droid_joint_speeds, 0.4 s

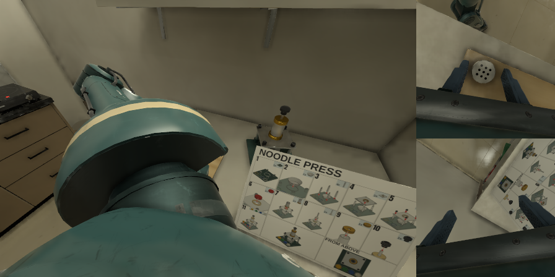R joints 132 27 -115 104 -55 79 -115, 407 -90 359, 0 0 -100, 0 100 0, 110. L joints 79 109 -128 127 -97 58 -114, 127 386 39, -22 -26 -94, -79 61 1, 58. Torso joints 473. Base. Head 66 42. Camera 63 77 588, 30 69 -66, 92 -40 0

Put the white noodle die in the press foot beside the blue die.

[0.00, 0.00, 0.00, 0.00, 0.00, 0.00, 0.00, 0.00, -0.06, -0.08, -0.03, -0.05, -0.01, -0.10, 0.02, 0.47, 0.002, 0.000, 0.000, 0.000, 0.00, 0.00]
